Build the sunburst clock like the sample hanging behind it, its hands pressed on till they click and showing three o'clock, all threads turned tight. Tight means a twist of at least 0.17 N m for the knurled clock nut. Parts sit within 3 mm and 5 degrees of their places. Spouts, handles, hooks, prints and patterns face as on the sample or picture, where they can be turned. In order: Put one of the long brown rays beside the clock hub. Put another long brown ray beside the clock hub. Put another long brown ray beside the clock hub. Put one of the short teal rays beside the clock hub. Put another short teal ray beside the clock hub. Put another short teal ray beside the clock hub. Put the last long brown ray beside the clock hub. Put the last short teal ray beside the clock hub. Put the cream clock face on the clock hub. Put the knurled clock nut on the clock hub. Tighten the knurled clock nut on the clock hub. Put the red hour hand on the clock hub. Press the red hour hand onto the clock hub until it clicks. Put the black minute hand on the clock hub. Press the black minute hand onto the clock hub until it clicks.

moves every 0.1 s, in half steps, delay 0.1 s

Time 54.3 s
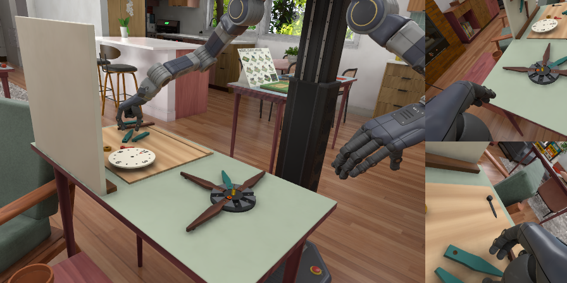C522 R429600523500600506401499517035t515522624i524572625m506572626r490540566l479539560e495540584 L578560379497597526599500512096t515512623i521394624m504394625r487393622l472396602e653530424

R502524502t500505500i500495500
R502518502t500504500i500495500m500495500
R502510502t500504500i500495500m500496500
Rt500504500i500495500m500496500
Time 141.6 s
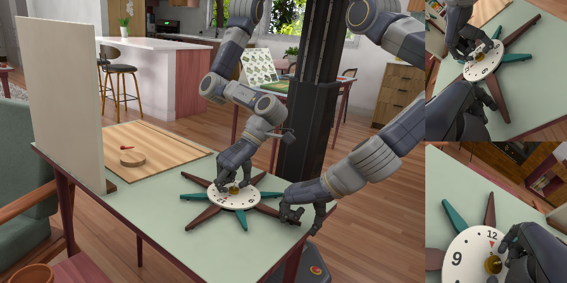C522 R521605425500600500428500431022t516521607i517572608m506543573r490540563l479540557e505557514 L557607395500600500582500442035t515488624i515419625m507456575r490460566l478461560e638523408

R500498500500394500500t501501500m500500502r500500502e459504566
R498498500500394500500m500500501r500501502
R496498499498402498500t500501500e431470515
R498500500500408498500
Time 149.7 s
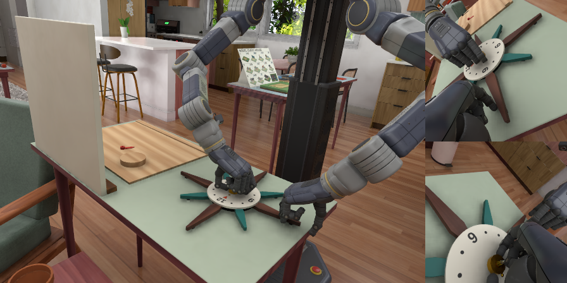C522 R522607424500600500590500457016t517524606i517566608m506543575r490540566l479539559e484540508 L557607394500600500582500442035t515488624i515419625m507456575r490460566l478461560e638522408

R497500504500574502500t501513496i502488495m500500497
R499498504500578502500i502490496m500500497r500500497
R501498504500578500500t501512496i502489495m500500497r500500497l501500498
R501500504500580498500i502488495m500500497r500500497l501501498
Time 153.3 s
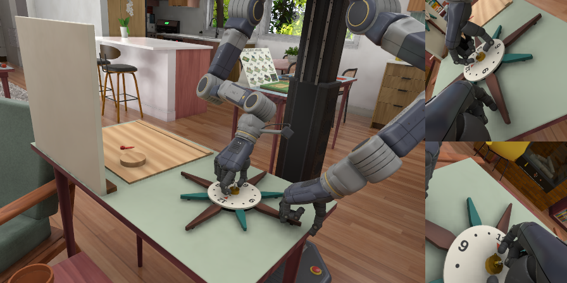C522 R522605425500600501455501411021t516521607i516573608m506543574r490540563l478540558e502558522 L557607395500600500582500442035t515488624i515419625m507456575r490460566l478461560e638523408

R496498499498404498500r500500502
R496500499500410498500l501499501e423454488
R496500499502414500500
R496500501502416500500
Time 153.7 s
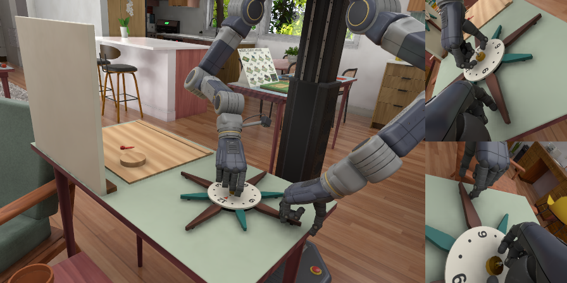C522 R522606424499600500526500403021t516521607i516573608m506543574r490540566l479539559e487549522 L557607394500600500582500442035t515488624i515419625m507456575r490460566l478461560e638523408

R498500500500416498500
R498500498500416498500
R498500498500414498500
R500502500500418498500
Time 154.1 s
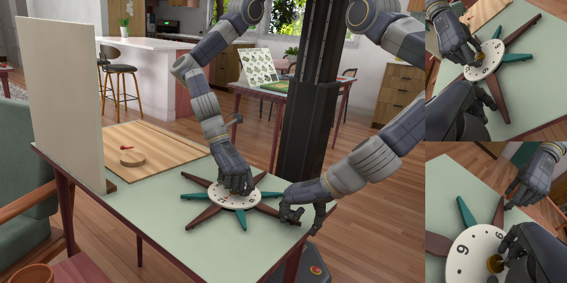C522 R522606424499600501579501438021t516521607i516573608m506543574r490540566l479539559e483540509 L557607395500600500582500442035t515488624i515419625m507456575r490460566l478461560e638522408

R502502500500430498500
R504502501498450498500
R502500502498476500500
hold
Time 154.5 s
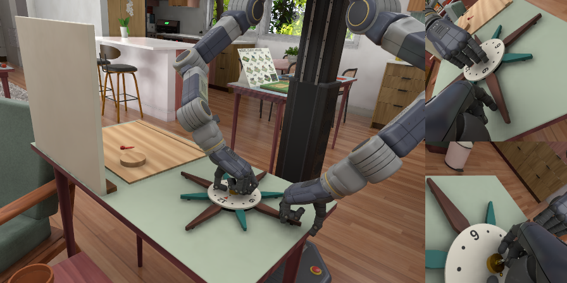C522 R523607424501600500598499479021t516521607i517572608m506543574r490540566l479539559e487536499 L557607394500600500582500442035t515488624i515419625m507456575r490460566l478461560e638522408

hold
R500500502500500500500i500500499
hold
hold
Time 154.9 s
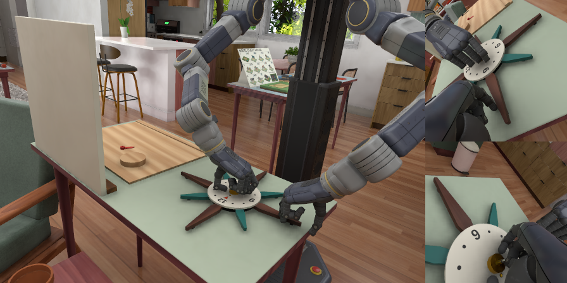C522 R522607424500600500598500481021t516521607i517572608m506543574r490540566l479539559e488536498 L557607395500600500582500442035t515488624i515419625m507456575r490460566l478461560e638522408

R499498504500504500500t501507499i501493500
R499498504500506500500t501506500i500498500
R501498504500506500500t501505499i501496499m500500499r500501499l500500499
R501498504500508500500t501503500i501495500m500501500r500501500l500500501
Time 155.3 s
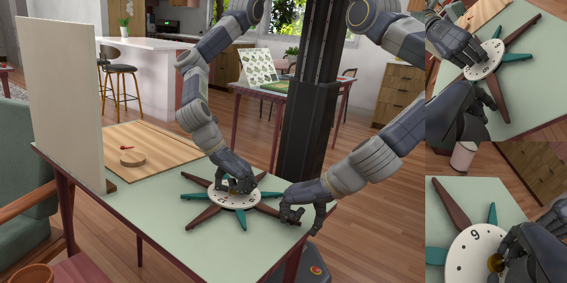C522 R522607424500600500597500478014t517526606i517569607m506543574r490540566l479539559e487537500 L557607394500600500582500442035t515488624i515419625m507456575r490460566l478461560e638522408

R499500504500516500500t500496500i501496501r500500501l500500501
R499500504500526500500t500498500i500500501r500500501e486508524
R497500504500546500500t500504498i500497498m500500498r500500499l500500498
R497500504500566502500t501510497i501492496m500500497r500500497
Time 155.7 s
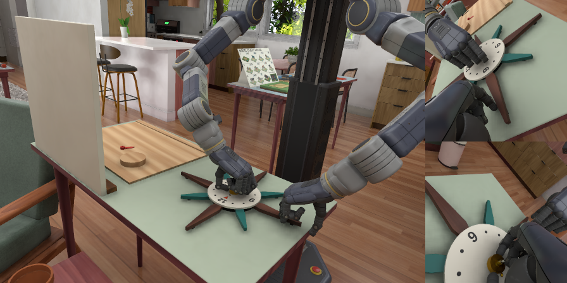C522 R522607424500600501592500462015t517525606i518566608m506544574r490540566l479539560e484539506 L557607394500600500582500442035t515488624i515419625m507456575r490460566l478461560e638523408

R497500506500576502500t501511496i502490495m500500497l501500497e501540569
R499498504498582500500m500500497r500500497l501501497
R499498504498584500500t502511496i502489496m500500497r500500497
R501498504500582500500m500500497r500500497l500500498
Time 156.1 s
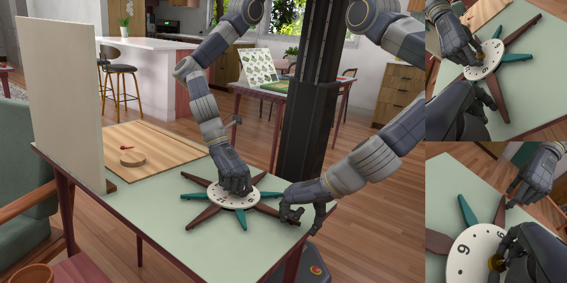C522 R522608424500600500555500417011t517528606i519565607m506544570r490540562l479540556e486548520 L557607395500600500582500442035t515488624i515419625m507456575r490460566l478461560e638523408

R502498502500582500500t501512496i501488495m500500497r500500497l500500498
R500498502500586500500t501512495m500500497l500500498
R499500504500592500500m500500497r500501497l500501498
R499500504500598500500
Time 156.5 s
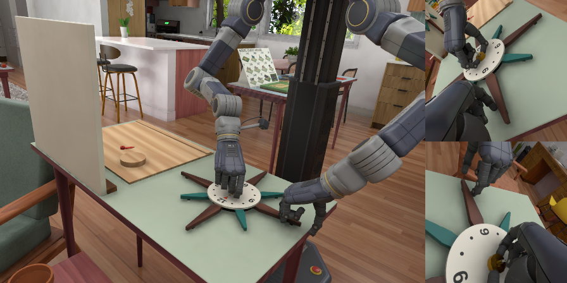C522 R522607424500600500503500400011t517528606i518565608m506544567r490540560l479540554e496556525 L557607394500600500582500442035t515488624i515419625m507456575r490460566l478461560e638523408

R499500504500604502500i502488494m500501497l500501498
R499500504502608502500r499501498e532490428
R499500504502608502500
R499498504502608502500
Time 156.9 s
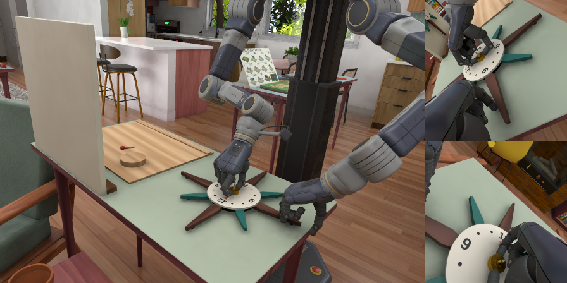C522 R522607425501600500424500434011t517529606i517565608m506545563r490541557l478541552e509557512 L557607395500600500582500442035t515488624i515419625m507456575r490460566l478461560e638523408

R499498504502610500500r500502499l500501499
R501498504500610500500
R503498505500608500500e558442406
R503498505502594500500
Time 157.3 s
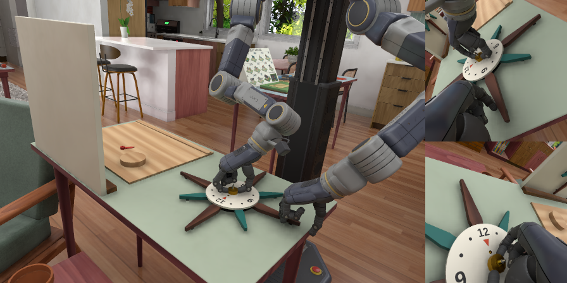C522 R521607425500600499401500512011t517529606i517565608m506545563r490543556l478542551e521548492 L557607394500600500582500442035t515488624i515419625m507456575r490460566l478461560e638522408

R503498505502574500500
R503498505500546500500
R501498504500518500500t501508497i501491496
Rt501505498i501494498
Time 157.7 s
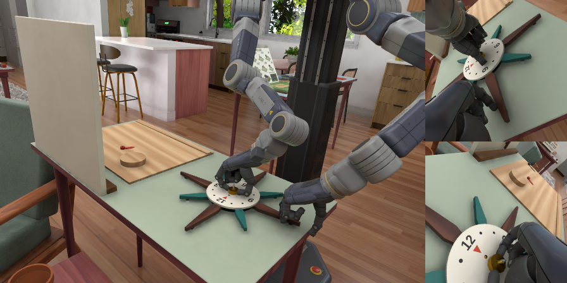C522 R522608425500600500417500556011t517529606i517565608m506545563r490543556l478542551e527540483 L557607394500600500582500442035t515488624i515419625m507456575r490460566l478461560e638522408

hold
hold
R500496502t500502499i500497499
R500496502500496500500t499500500i500499500
R500494502500486500500t500498500i500501500
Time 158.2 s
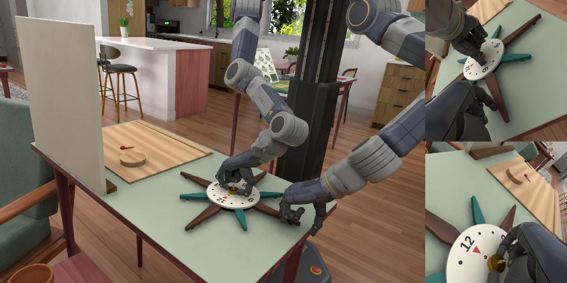C522 R522607425500600500417500556012t517528607i517565608m506545563r490543556l478542551e527540484 L557607394500600500582500442035t515488624i515419625m507456575r490460566l478461560e638522408

R499494504500476500500t500497500i500503499
R497492504498456500500t500496501i500504499
R497492504500436500500t499494500i499506499m500499503r500499502l500499501
R497494504500420500500t499496499i499504500m500499507r500496504l501497503
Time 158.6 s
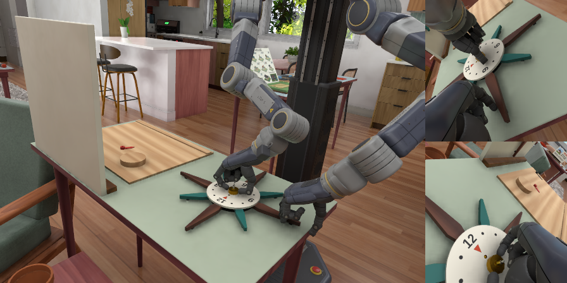C522 R522606425500600500405500532017t517525607i517569608m506545563r490543556l478542551e521547491 L557607394500600500582500442035t515488624i515419625m507456575r490460566l478461560e638522408

R498496502500408500500t500498499m500498507r500499505l500499504
R500498502500402500500m500499507r500499503l500499503e445538576
R500498502500402500500m500500505r500501505l501499506
R500498502500402500500
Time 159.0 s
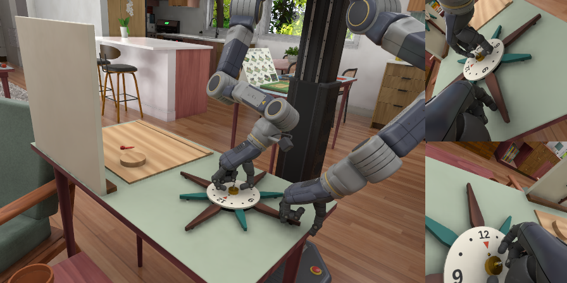C522 R521606425500600500407500462021t516521606i517572608m506543572r490541561l478540555e510556508 L557607395500600500582500442035t515488624i515419625m507456575r490460566l478461560e638523408

R500498502500400500500e467522582
R500498502500400500500m500500501r500500502
R500500500498402500500e467502555
R498500500498402500500r500499501
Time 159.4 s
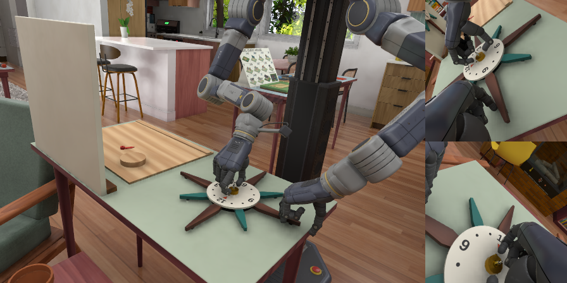C522 R522605425500600501459501409021t517521606i517572608m506543574r490541565l479539559e503559524 L557607395500600500582500442035t515488624i515419625m507456575r490460566l478461560e638523408

R496498499500402500500r500499501
R496498499500406498500
R496500501500412498500
R498500502500414500500
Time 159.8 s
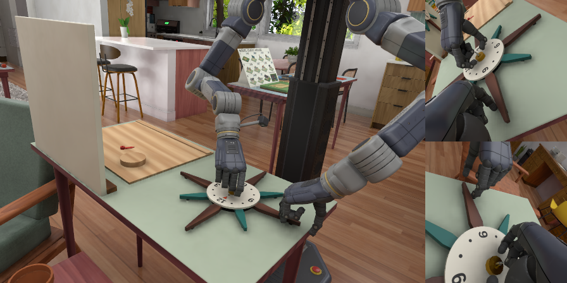C522 R522605424500600500530500405021t517521606i517572608m506543574r490540566l479539559e489551522 L557607394500600500582500442035t515488624i515419625m507456575r490460566l478461560e638523408

R498500500502414500500
R498500500502412498500
R500502500500406498500
R502504498498410498500
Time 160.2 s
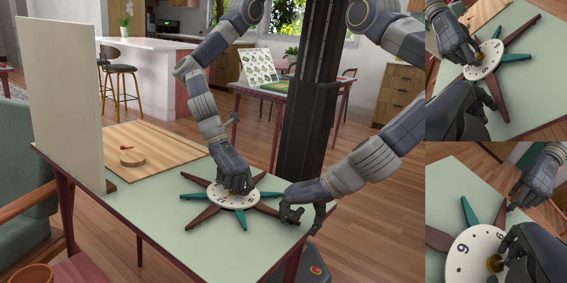C522 R521606424499600501583501444021t517521606i517572608m506543574r490540566l479539559e485541508 L557607395500600500582500442035t515488624i515419625m507456575r490460566l478461560e638523408

R504502499498430498500
R504502503500454500500
R501500504500480500500
hold
